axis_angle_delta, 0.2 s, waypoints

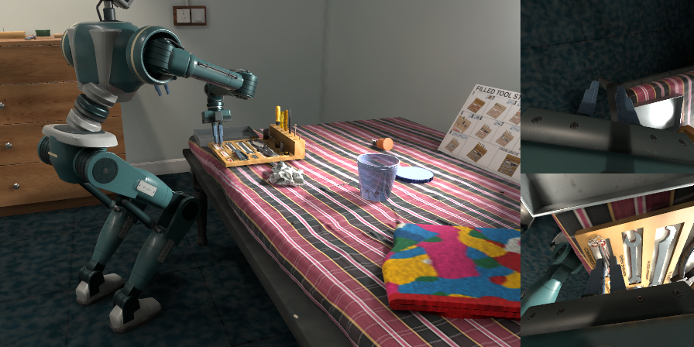R 397 -114 45, -15 -25 -96, 87 -50 -1, 9. L 459 314 182, 34 0 -94, 60 -77 22, 28. Base. Camera -864 -1469 575, 70 63 -34, 67 -75 0

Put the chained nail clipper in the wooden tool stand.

right position: -0.1 -0.2 -0.1; rotation: -0.11 0.09 0.99 0.9; gripper: 0.0
left position: 0.0 0.0 0.0; rotation: -0.40 0.92 -0.03 0.5
base: 0.0 0.0 0.0
